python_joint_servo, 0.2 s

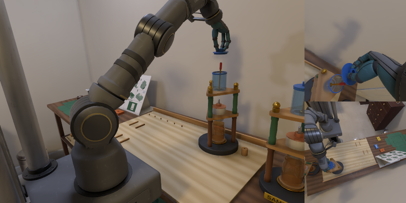R joints 17 41 49 38 -47 75 25, 637 10 449, 0 0 -100, 98 -21 0, 13, tips 14 26 105, 18 51 105, 4 52 105. Torso joints 567. Base. Camera -95 -416 492, 60 74 -30, 76 -65 -8
arm.servo_j([0.289, 0.724, 0.862, 0.669, -0.827, 1.308, 0.437])
arm.gripper.move(0.013)
arm.move_thumb(0.014, 0.026, 0.105)
arm.move_index(0.018, 0.051, 0.105)
arm.move_middle(0.004, 0.052, 0.105)
torso.move(0.567)
base.move(0.000, 0.000, 0.000)

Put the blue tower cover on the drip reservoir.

arm.servo_j([0.325, 0.730, 0.860, 0.644, -0.811, 1.313, 0.395])
arm.gripper.move(0.000)
arm.move_thumb(0.015, 0.037, 0.101)
arm.move_index(0.018, 0.044, 0.103)
arm.move_middle(0.004, 0.048, 0.103)
